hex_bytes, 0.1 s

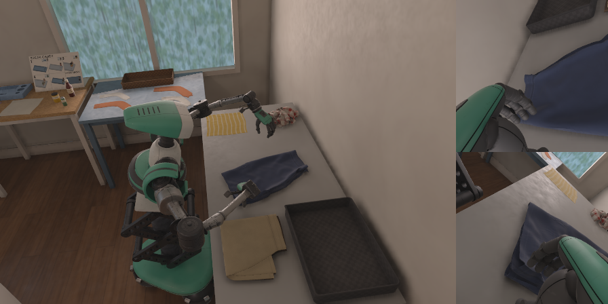R 1 1114 1022, -2 100 7, -20 -7 98, 47, tips 15 16 125, 21 78 126, 4 78 125, -13 79 122, -28 79 109. L 139 1005 1416, 0 100 1, -78 -1 62, 50, tips 14 -14 125, 21 -79 126, 4 -79 125, -13 -79 122, -28 -81 109. Base. Camera 1173, -4 62 78, 100 6 0

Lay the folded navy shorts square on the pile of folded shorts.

7C07ED7808147F78BD7B98008008008008008008008008008008008008008008008188788218058037BA7B3800800800800800800800800800800800800800800800800800800
